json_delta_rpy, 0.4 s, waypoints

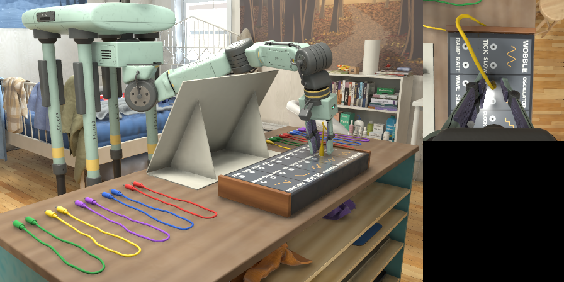R 847 100 77, 2 27 -96, 100 1 2, 30. Base. Camera 1338 -928 368, -64 73 -24, 76 65 0

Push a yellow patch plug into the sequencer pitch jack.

{"arm": {"position": {"x": 0.2, "y": -5.5, "z": 128.2}, "rotation": {"roll": -0.2, "pitch": -0.2, "yaw": -0.1}}, "base": {"forward": -0.1, "left": 0.2, "turn_left": 0.0}}
